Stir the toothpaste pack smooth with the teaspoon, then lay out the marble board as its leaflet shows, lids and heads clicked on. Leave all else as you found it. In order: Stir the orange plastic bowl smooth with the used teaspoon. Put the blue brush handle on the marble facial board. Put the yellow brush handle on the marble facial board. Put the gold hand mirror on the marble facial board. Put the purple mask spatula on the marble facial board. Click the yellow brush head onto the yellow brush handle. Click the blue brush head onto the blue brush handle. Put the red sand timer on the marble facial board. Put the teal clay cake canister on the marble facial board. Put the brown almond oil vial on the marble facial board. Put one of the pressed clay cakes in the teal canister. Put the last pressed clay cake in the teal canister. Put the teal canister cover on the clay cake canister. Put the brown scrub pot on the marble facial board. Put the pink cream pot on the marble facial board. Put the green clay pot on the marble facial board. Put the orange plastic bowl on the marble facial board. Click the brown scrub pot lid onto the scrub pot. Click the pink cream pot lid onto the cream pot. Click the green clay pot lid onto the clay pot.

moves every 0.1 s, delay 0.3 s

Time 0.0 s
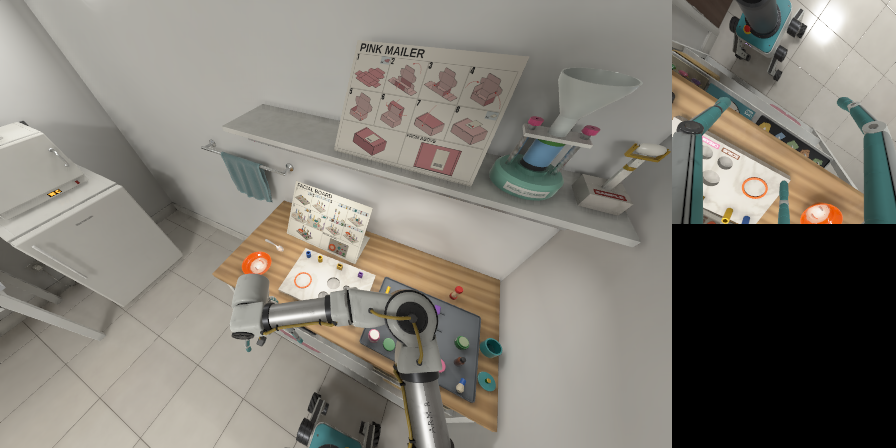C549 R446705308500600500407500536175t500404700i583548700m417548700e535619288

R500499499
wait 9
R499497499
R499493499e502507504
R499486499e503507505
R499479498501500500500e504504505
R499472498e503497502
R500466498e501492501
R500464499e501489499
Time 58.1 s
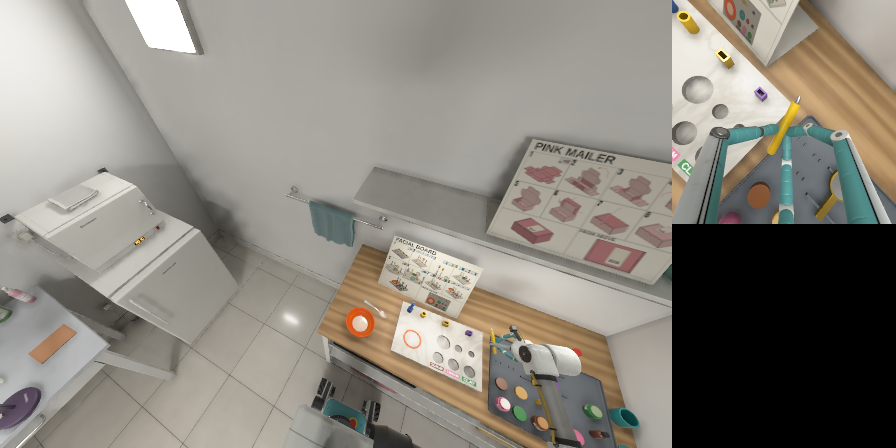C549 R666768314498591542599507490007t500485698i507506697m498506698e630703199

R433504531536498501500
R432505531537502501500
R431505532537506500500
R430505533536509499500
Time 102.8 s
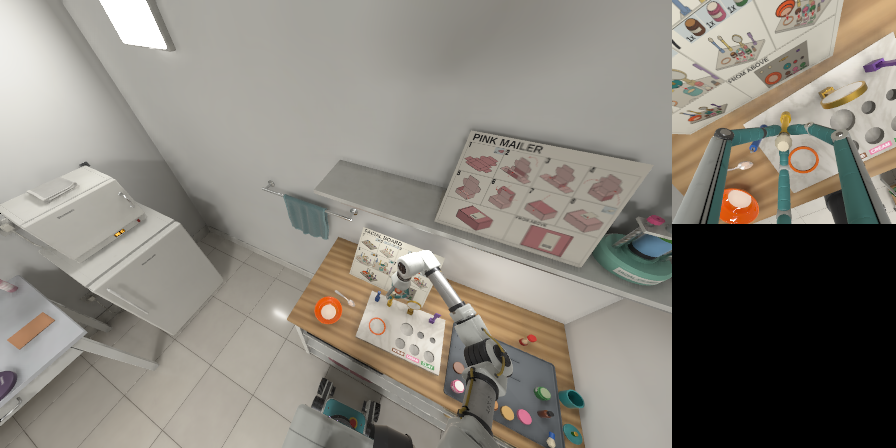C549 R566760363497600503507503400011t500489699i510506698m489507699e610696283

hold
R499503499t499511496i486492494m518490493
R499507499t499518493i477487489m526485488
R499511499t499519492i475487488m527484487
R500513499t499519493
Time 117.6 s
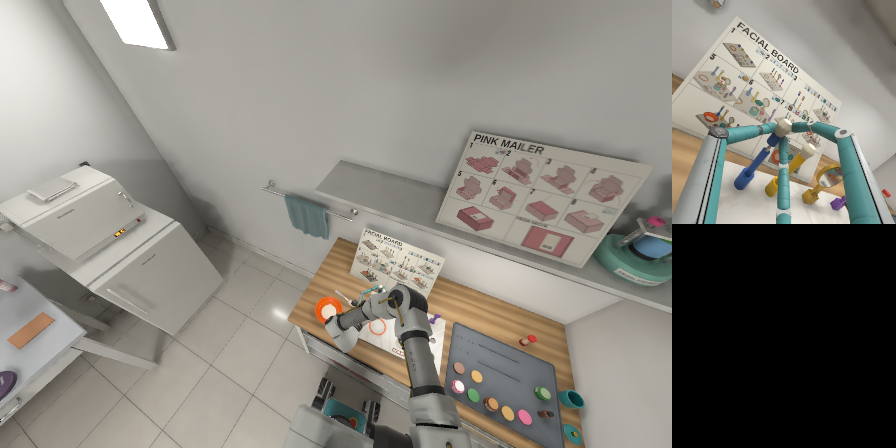C549 R552755368562509578578490439018t500481699i515508699m490505698e551670315

hold
hold
hold
R500499499
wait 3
R500499500500500502500
R501499500499500503500
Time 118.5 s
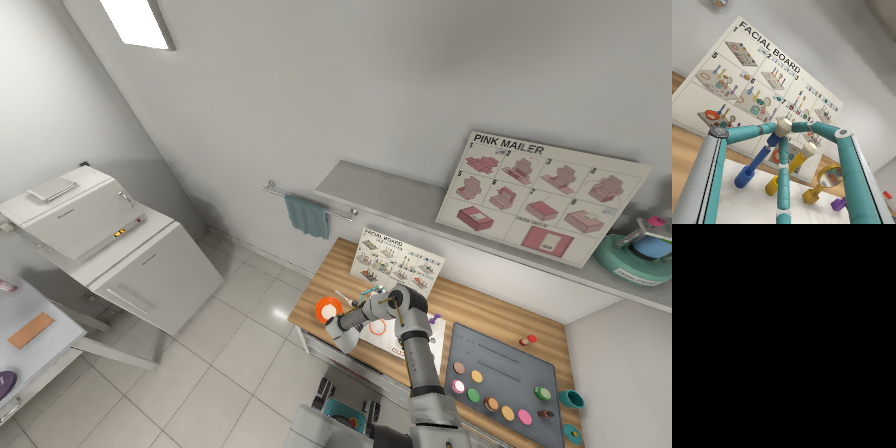C549 R553755368562509578579489439018t500481699i515508699m490505698e551670315

hold
hold
hold
R499499500
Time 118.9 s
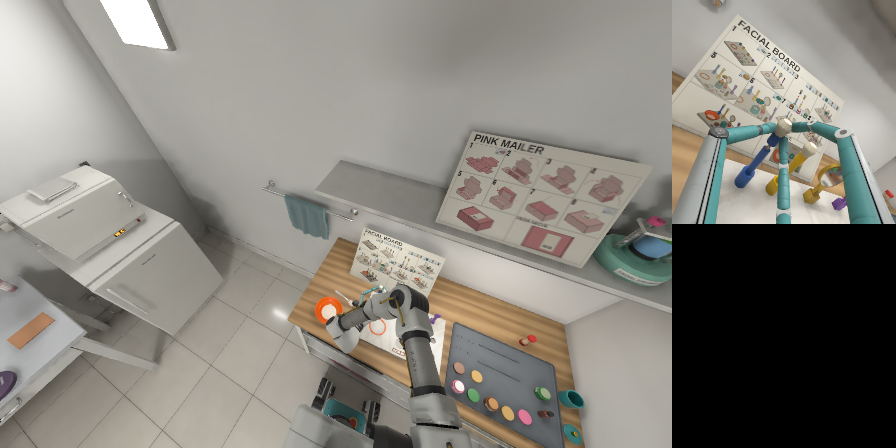C549 R553755368561510578579490439018t500481699i515508699m490505698e552670315

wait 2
R499500500
R499503499
R499505499
R499506499
R499506500
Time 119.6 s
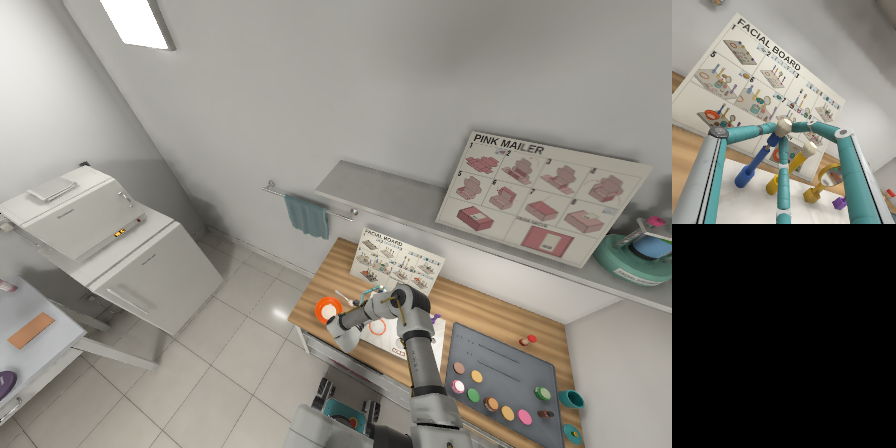C549 R553755368561511578579491439018t500481699i515508699m490505698e553669315

R499506500
R499506500
hold
R499498499i492490496m502492498
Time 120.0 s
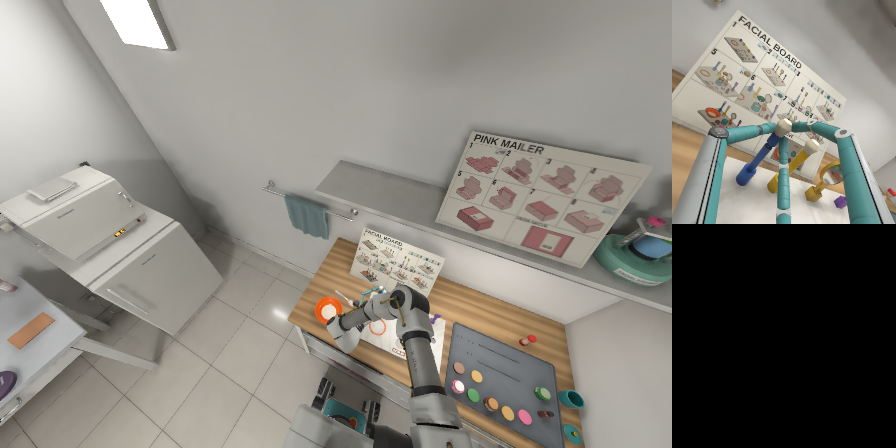C549 R553757368561511578579491439018t500481699i515508699m490505698e553671315

hold
hold
hold
hold
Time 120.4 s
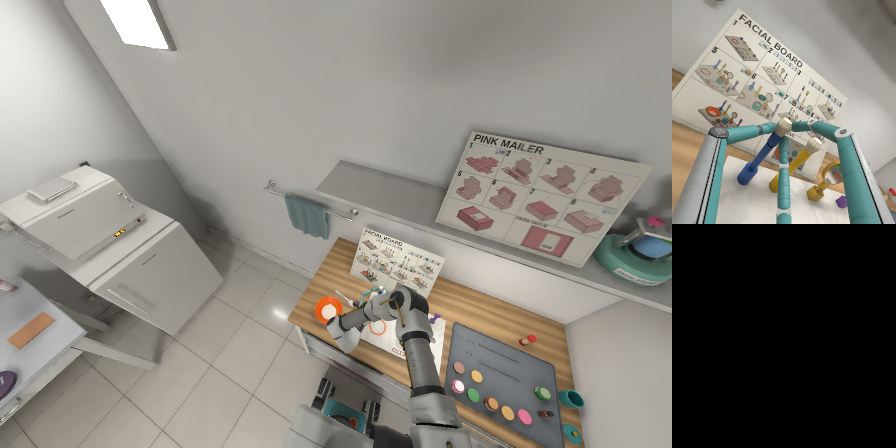C549 R554758368561511578579491439018t500481699i516507699m491505698e553672315

hold
R498503500t500519494i489488495m505490497
R498507499t500525491i481482490m514485492
R498511499t500526490i479481489m516484491
R498513499t500524491m514483492
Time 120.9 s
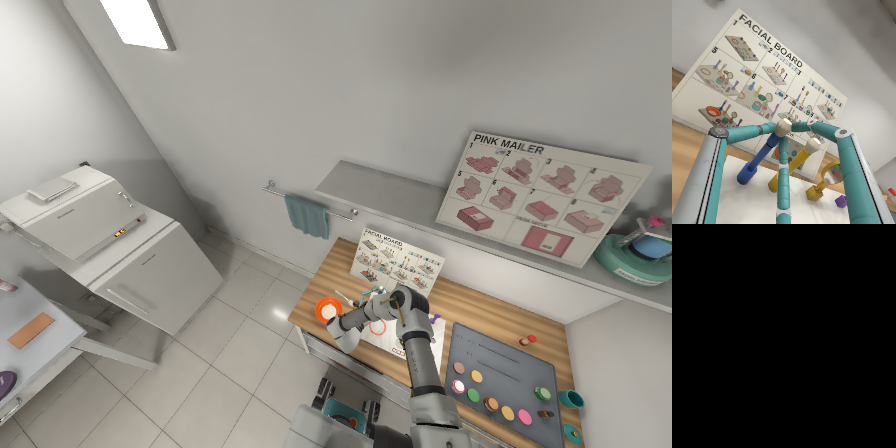C549 R554758368561511578579491440018t500481699i515507699m491505698e553671315

R499511499m512483492
hold
Ri474487489m520488490
hold
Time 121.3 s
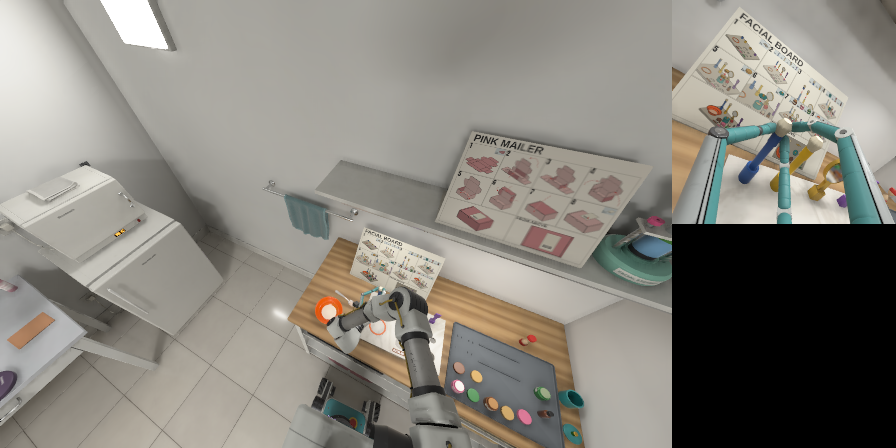C549 R554759369561510578579491439016t500482699i515507698m494505697e552673315

hold
Rt500520493i484490493m511487493
Rm512487493
R498501497t500513496i489494495m508490495
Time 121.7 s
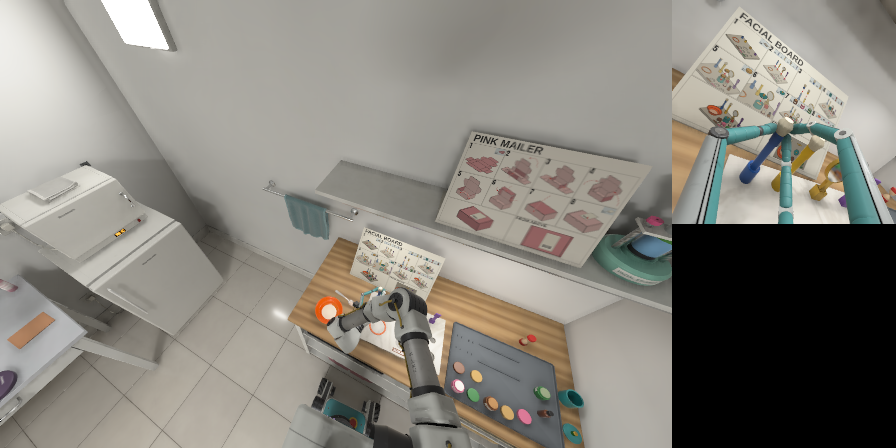C549 R554761369561510578579491439006t500485698i506505695m501506695e552675315

R498496497t500504499i496498498m503497499
R498493497t500499500i500501499m500501500
R499492498t500499500m500501500
Rt500499499i501501499m500500499
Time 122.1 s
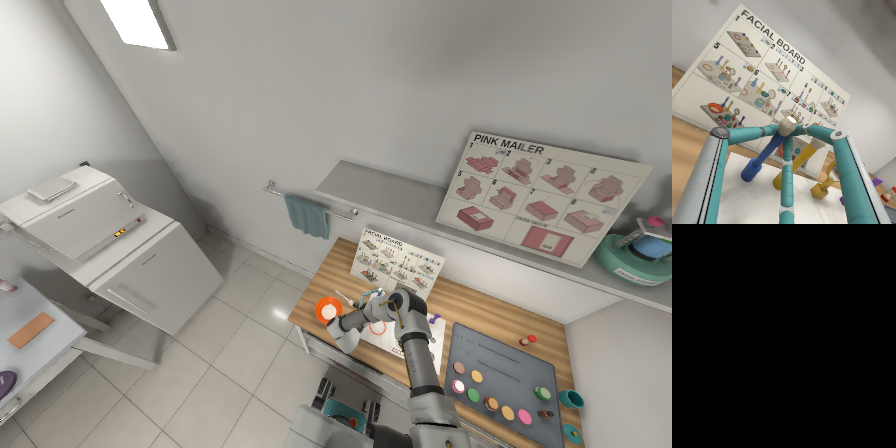C549 R554761369561510578579491439006t500486698i507504696m501506695e552675314

Rt500499499i502500499m500500499
R497497497t500494500i506503501m492503501
R494495493t500490501i509505502m485505502
R491489488500501501500t500493502i507504503m487503503
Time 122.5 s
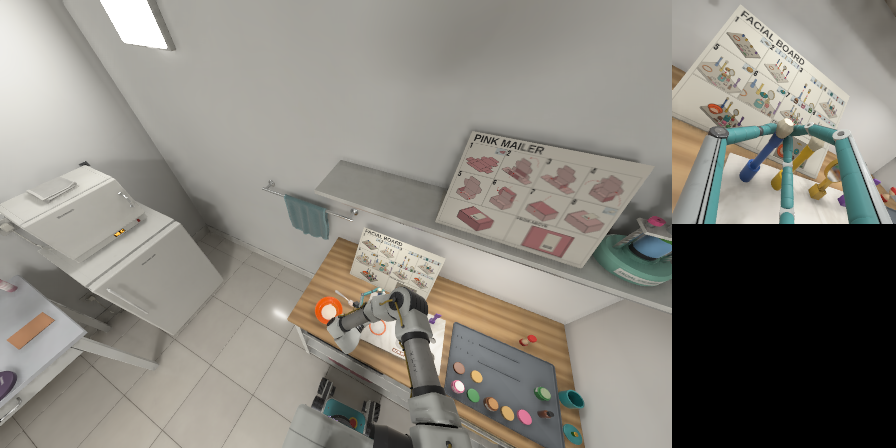C549 R553760368561511578579491440011t500483698i508506696m498508696e552673314

R492475482500503504500t500495501i508504502m488503502
R499461479500506507500t500499501i506503502m492502502
R514450480500509510500
R531449483500510512500
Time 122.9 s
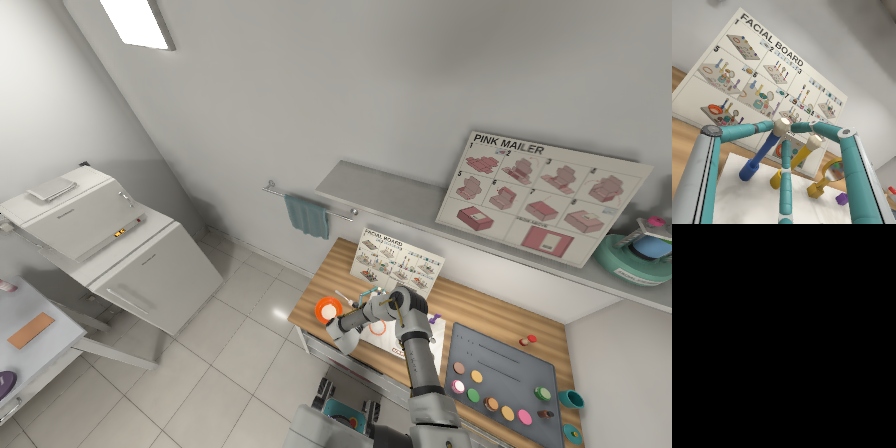C549 R552759367561511578579491439030t500474699i517510698m485512697e552672314

R547458485500511514500i501501500m499500500e549449492
R559471485500512514500m499500500e553451487
R565483483500512514500e555460483
R568491483500512514500e561469478
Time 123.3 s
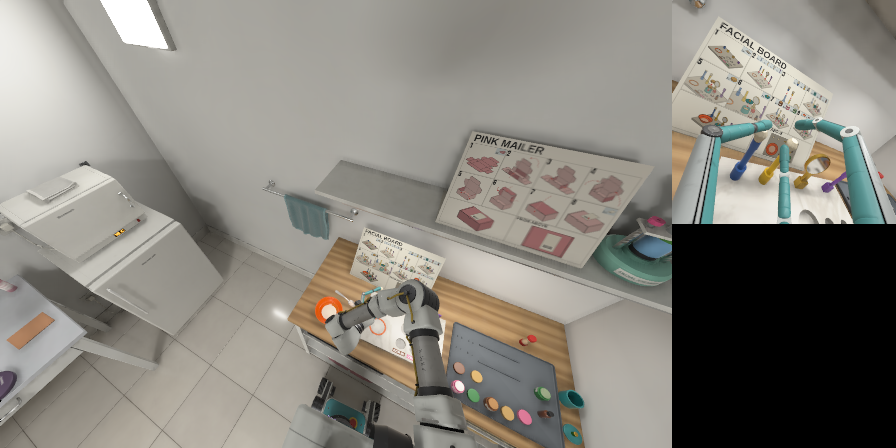C549 R556746360566518573575498434040t500473700i522513700m478514699e560660315

R570494483500512515500
R570496483500513515500e573480465
R571497482500513515500e575483458
R570497482499512514500
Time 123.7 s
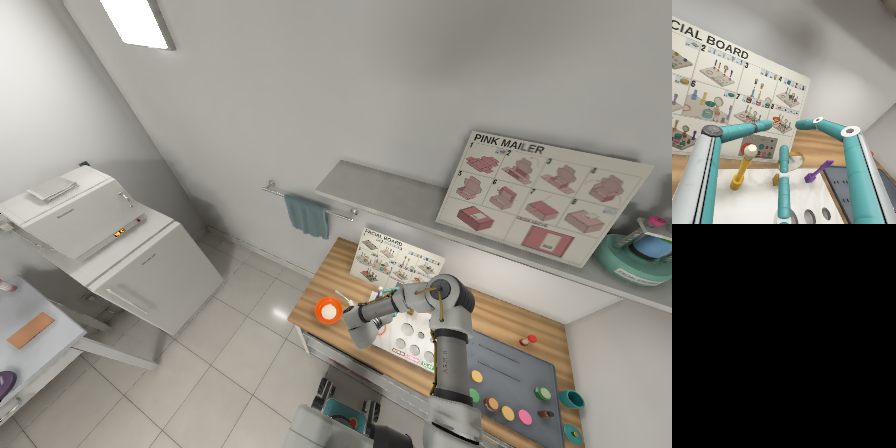C549 R575740355570529565566509425041t500473700i523513699m477514699e577646310

R570496482499512514500
R570496483499512514500e571489438
R569496483500512515500e577504425
R570497483500512515500e576515416
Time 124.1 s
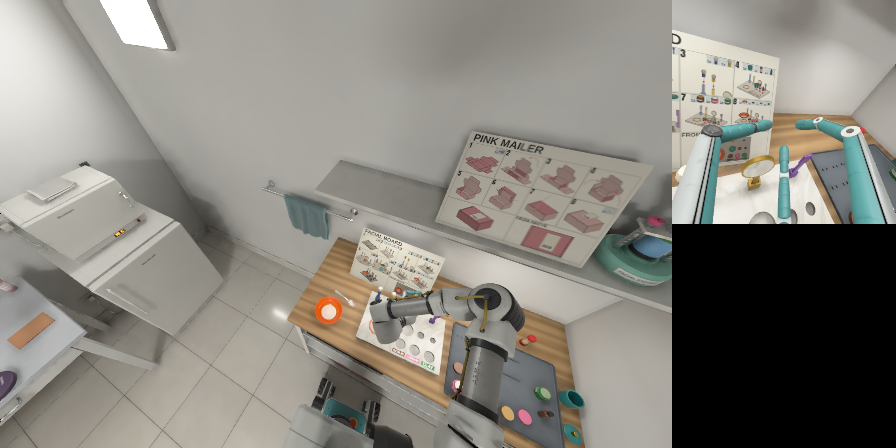C549 R598740349573541555553518417041t500473700i523513699m477514699e599640298

R571497482500511515500e569522410
R572496482500511514500e557521411
R572496482500511514500e544518417
R572496483500512514500e534520424
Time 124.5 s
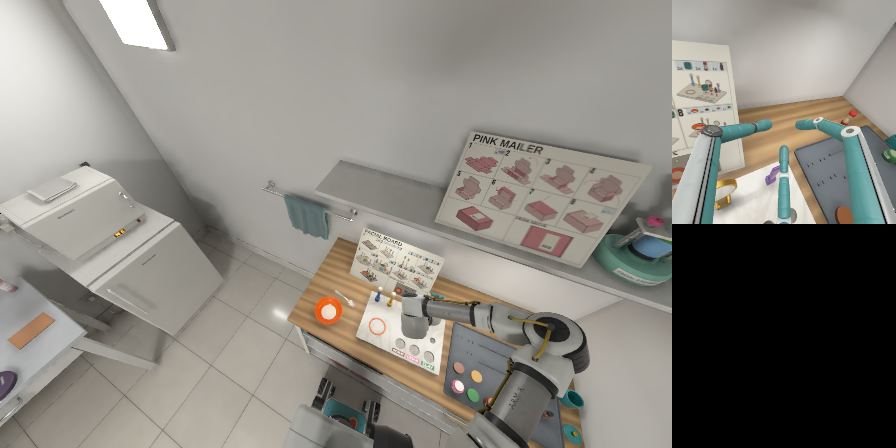C549 R620740344572553545538525411041t500473700i523513699m477514699e622639277

R572496483500512514500
R572496483500512514500
R572496482500511514500
R572496482500511514500
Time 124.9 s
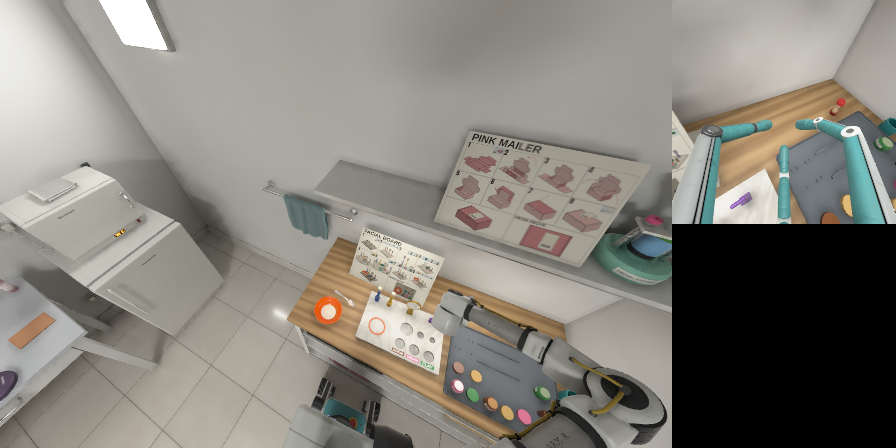C549 R642740338568564536522529407041t500473700i523514699m477514699e636645252

R572496482500511514500
R573496483500512515500e504507475
R573496483501512515500e502505483
R573498483501512514500
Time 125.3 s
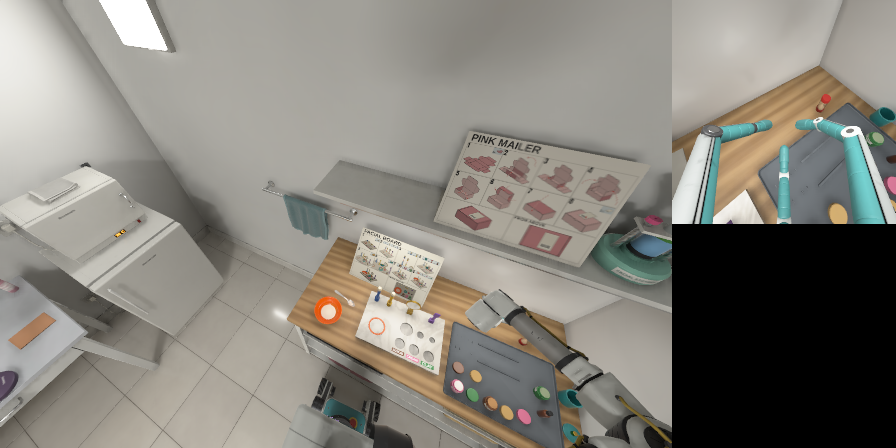C549 R664741333561574527505530405041t500473700i523514699m477514699e641649235

R571503483501512514500
R569511483500511514500
R561526485500511514500
R553540487500511514500
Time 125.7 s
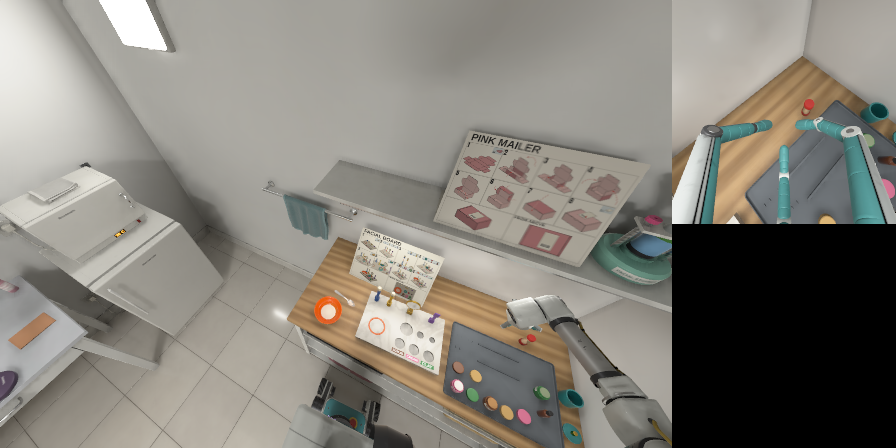C549 R686741327551584519488529405041t500473700i523514699m477514699e642650228

R543550490500511513500
R534552492500511512500
R522544494501509509500
R512532496501506506500
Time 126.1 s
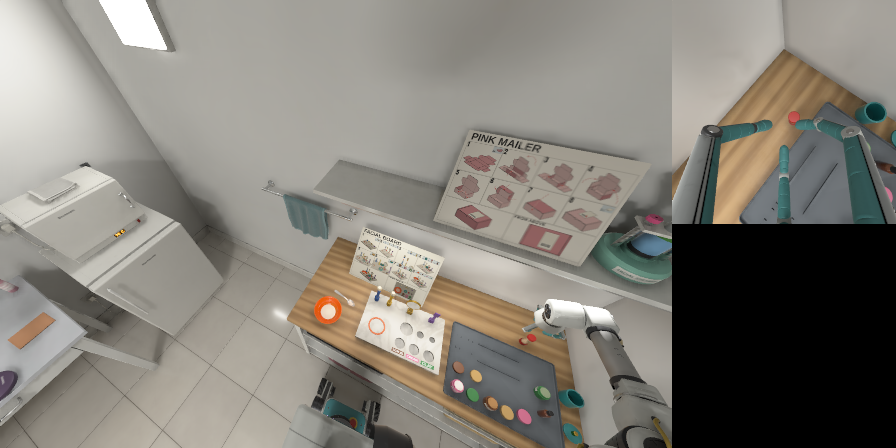C549 R706748322538591513472525407041t500473700i523514699m477514699e642655234

R504518497
hold
hold
hold
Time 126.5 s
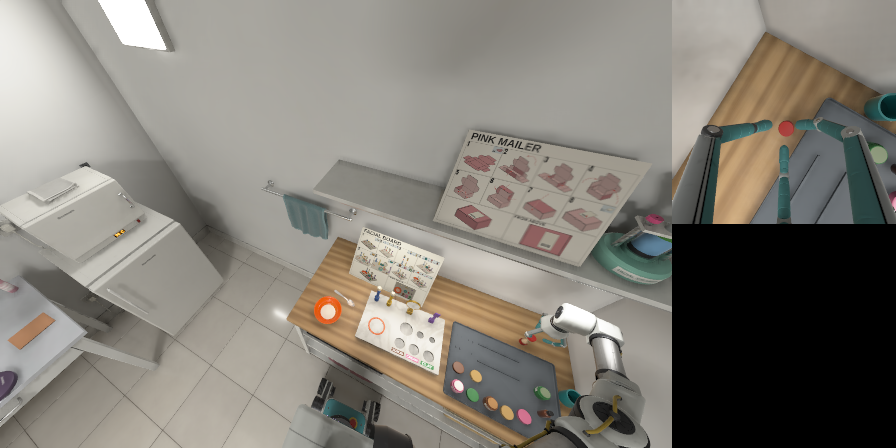C549 R714763320528595510459521411041t500473700i523514699m477514699e639666245

hold
hold
hold
R497497498
hold
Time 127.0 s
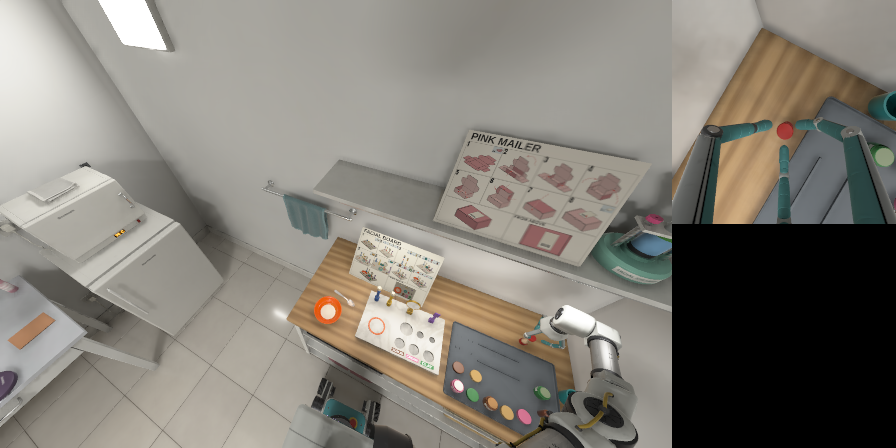C549 R715766320528596510458521412041t500473700i523514699m477514699e638668247

hold
R497497498
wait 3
R498504499
R498511500499500499500
R498518500
R498521500
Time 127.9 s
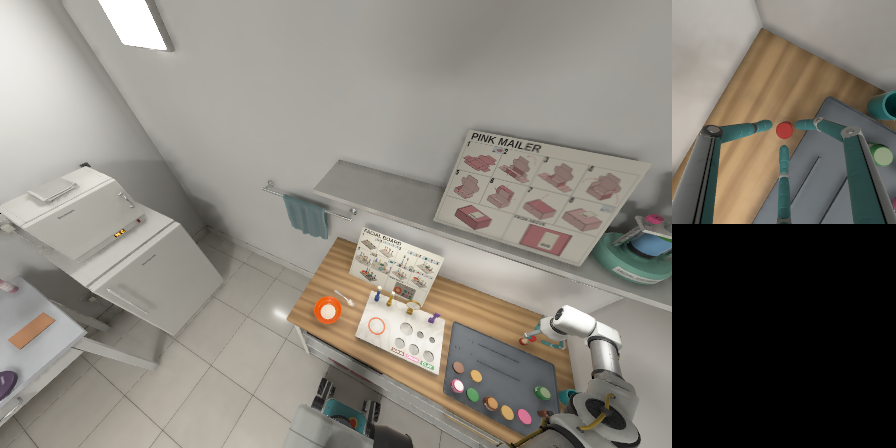C549 R715765319528596510458521412041t500473700i523514699m477514699e639668246

R497518499
R497511498
R497505498
hold
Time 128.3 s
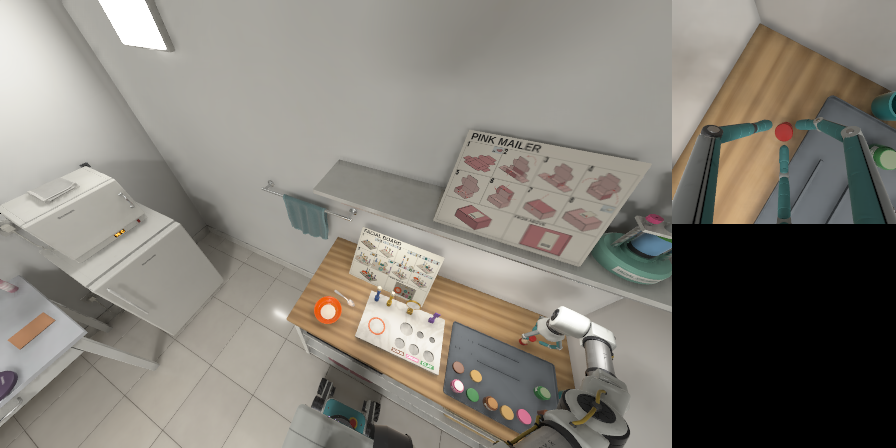C549 R715770320528596509459520411041t500473700i523514699m477514699e638671249

hold
Rt500503500i498498500m502499500
Rt500505500i496497500m504498500
Rt500506500
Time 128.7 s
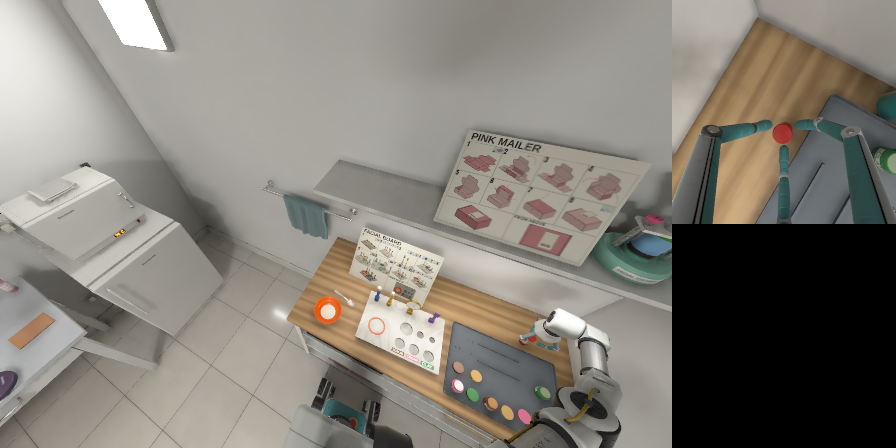C549 R715774319528596509459520411041t500473700i523514699m477514699e637673250

Rt500505500i496498500m504498500
Rt500505500i496498500m504498500
Rt500506500i496498500m504498500
Rt500501500i499500500m499500500
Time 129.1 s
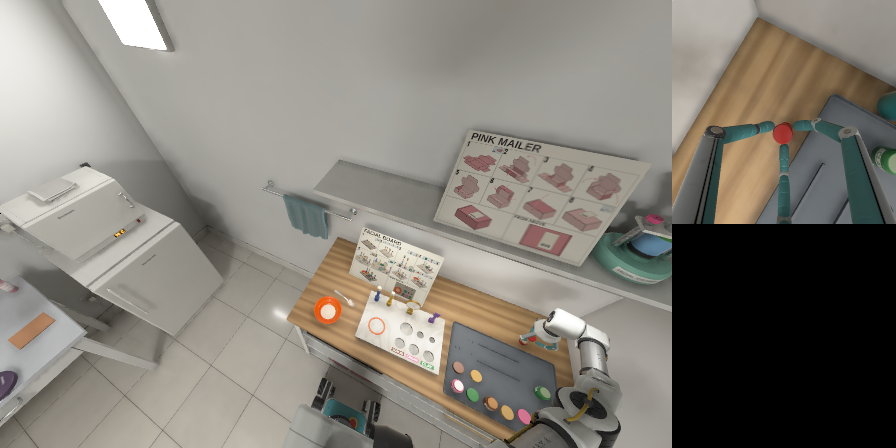C549 R715774319528596509459521411032t500478700i520511699m480512699e637673250

Rt500505498i493496498m506496498
Rt500510496i487492495m513491495
Rt500514495i482489493m518489493
hold
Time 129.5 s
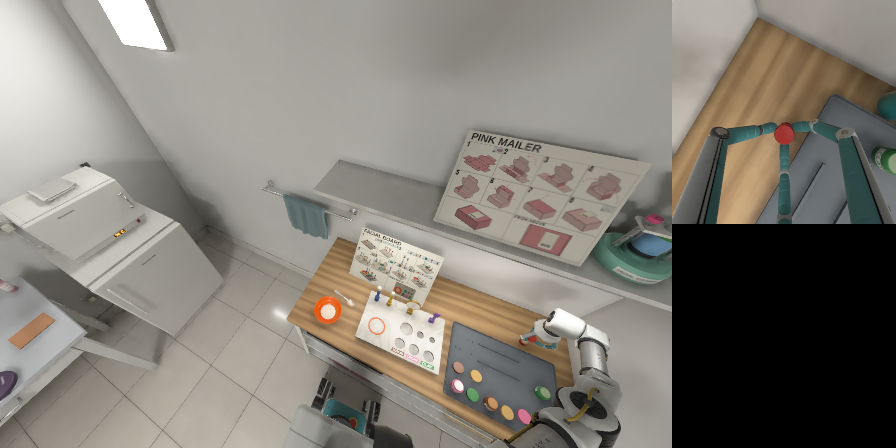C549 R715774320528595509459521411027t500481700i517510700m482511700e637673250

hold
R497489499500499500500
R495481499500496500500
R482472499500486500500
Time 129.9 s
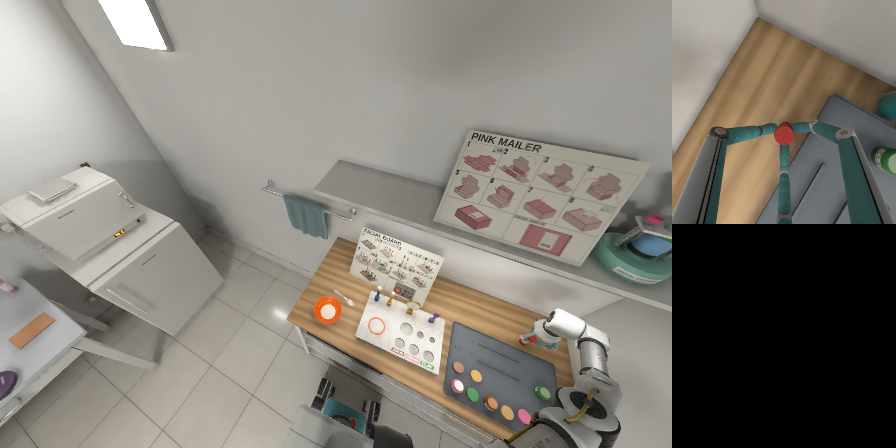C549 R715774319528596509459521411024t500483699i516510699m483511699e637673249

R466469499500475500500
R447475499500465500500e513476451
R434484500500460500500e510481452
R426492502499458500500
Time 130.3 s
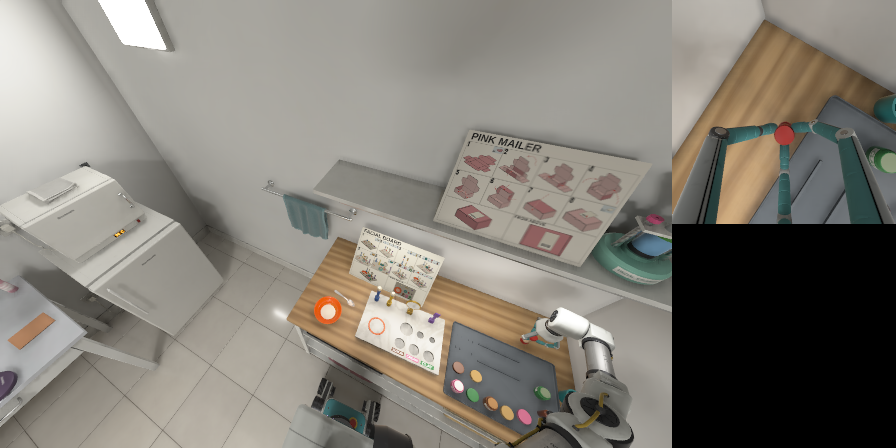C549 R713769319528596511465520408024t500483699i516510699m483511699e638670246

R422497502499458500500
R422498503499458500500
R422498502500457500500
R423498502499457500500
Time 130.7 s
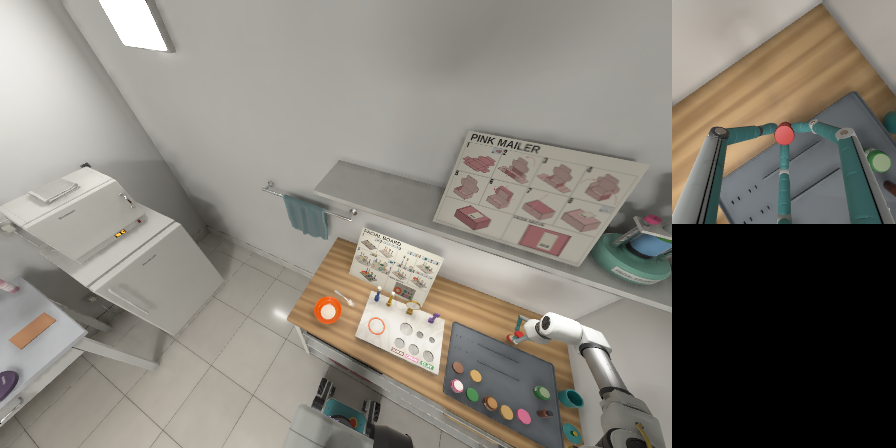C549 R693765321521595521506520402024t500483699i516510699m483511699e642663231

R423498503499457500500
R423498504499457501500
R423498504499457501500e500502497
R423499503499457501500e500501502
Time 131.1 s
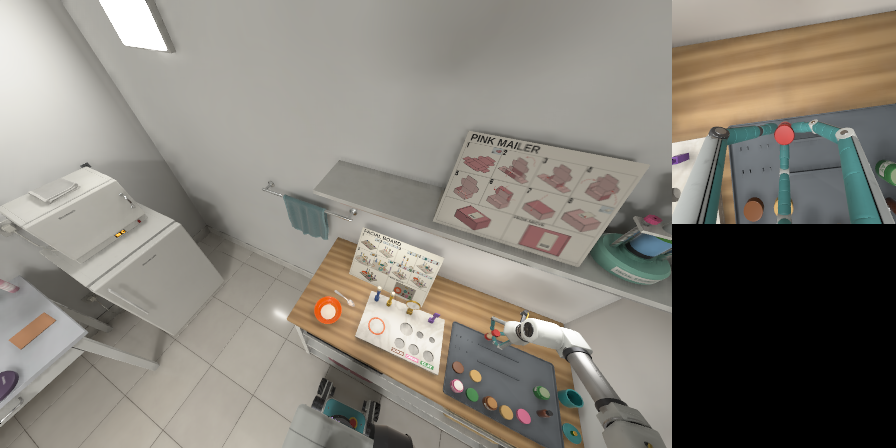C549 R669765323511596527549519415024t500483699i516510699m483511699e643663222

R423499504499457500500e500500508
R423499504499457500500e500500512
R423498505499457500500
R423498505499458500500
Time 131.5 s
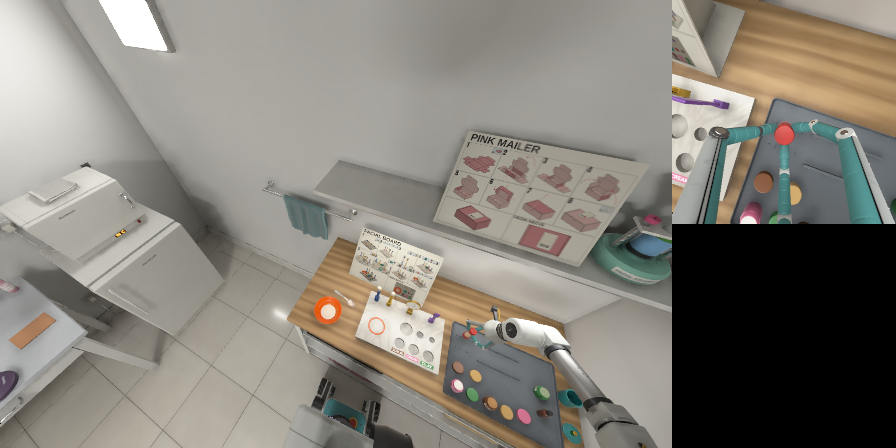C549 R644765324498596528582518446024t500483699i516510699m483511699e643663220

R424499505499458500500
R425500505499459501500
R430501505499461501500
R445505504500468501500e495505531
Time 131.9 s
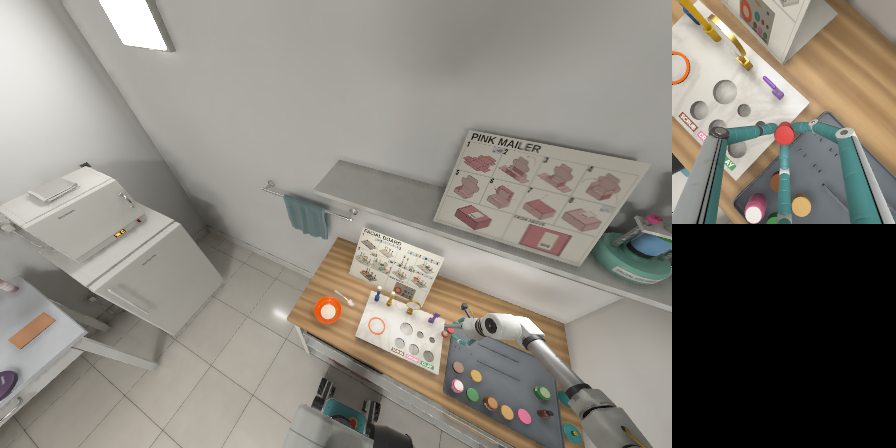C549 R620765326486596523598517489024t500483699i516510699m483511699e643662225

R462509502500477500500
R480508501500487500500
R490504500
hold
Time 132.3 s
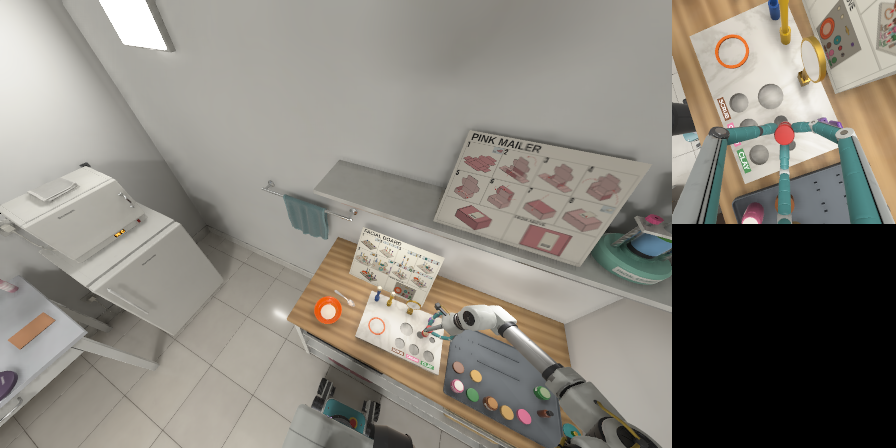C549 R599766326478596515594517528024t500483699i516510699m483511699e642664235

hold
hold
hold
hold
R500499500
